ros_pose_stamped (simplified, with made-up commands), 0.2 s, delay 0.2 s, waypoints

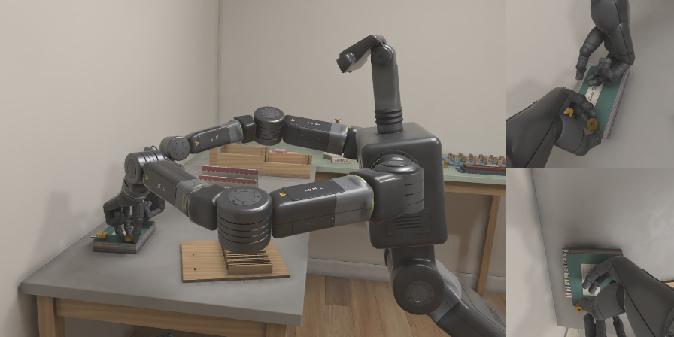R 720 73 67, 54 78 -32, -18 -27 -95, 13, tips 15 33 124, 23 61 125, 6 60 125, -10 40 66, -21 39 60. L 671 155 44, 0 0 -100, -81 59 0, 24, tips 19 -28 123, 25 -68 126, 4 -66 125, -10 -41 59, -22 -40 53. Base. Camera 212 1143 477, 15 -96 -23, -99 -17 4
right_pose: {position: {x: 0.7203, y: 0.0725, z: 0.0672}, orientation: {x: -0.777, y: 0.242, z: -0.174, w: 0.555}}
right_gripper: {position: 0.0130}
right_thumb: {thumb_x: 0.0152, thumb_y: 0.0327, thumb_z: 0.1245}
right_index: {index_x: 0.0234, index_y: 0.0610, index_z: 0.1250}
right_middle: {middle_x: 0.0065, middle_y: 0.0603, middle_z: 0.1250}
right_ring: {ring_x: -0.0099, ring_y: 0.0402, ring_z: 0.0659}
right_little: {little_x: -0.0213, little_y: 0.0393, little_z: 0.0597}
left_pose: {position: {x: 0.6706, y: 0.1551, z: 0.0443}, orientation: {x: 0.454, y: -0.891, z: -0.002, w: 0.001}}
left_gripper: {position: 0.0238}
left_thumb: {thumb_x: 0.0192, thumb_y: -0.0280, thumb_z: 0.1235}
left_index: {index_x: 0.0253, index_y: -0.0677, index_z: 0.1256}
left_middle: {middle_x: 0.0045, middle_y: -0.0658, middle_z: 0.1245}
left_ring: {ring_x: -0.0096, ring_y: -0.0406, ring_z: 0.0588}
left_little: {little_x: -0.0216, little_y: -0.0398, little_z: 0.0529}
base: {forward: 0.0000, left: 0.0000, turn_left: 0.000}

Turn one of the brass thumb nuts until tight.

right_pose: {position: {x: 0.7201, y: 0.0718, z: 0.0536}, orientation: {x: -0.775, y: 0.238, z: -0.174, w: 0.559}}
right_gripper: {position: 0.0209}
right_thumb: {thumb_x: 0.0152, thumb_y: 0.0322, thumb_z: 0.1244}
right_index: {index_x: 0.0234, index_y: 0.0612, index_z: 0.1250}
right_middle: {middle_x: 0.0068, middle_y: 0.0755, middle_z: 0.1273}
right_ring: {ring_x: -0.0102, ring_y: 0.0403, ring_z: 0.0655}
right_little: {little_x: -0.0214, little_y: 0.0388, little_z: 0.0594}
left_pose: {position: {x: 0.6723, y: 0.1549, z: 0.0433}, orientation: {x: 0.697, y: -0.717, z: 0.001, w: -0.001}}
left_gripper: {position: 0.0264}
left_thumb: {thumb_x: 0.0157, thumb_y: -0.0261, thumb_z: 0.1246}
left_index: {index_x: 0.0244, index_y: -0.0668, index_z: 0.1256}
left_middle: {middle_x: 0.0060, middle_y: -0.0674, middle_z: 0.1254}
left_ring: {ring_x: -0.0096, ring_y: -0.0400, ring_z: 0.0648}
left_little: {little_x: -0.0217, little_y: -0.0398, little_z: 0.0562}
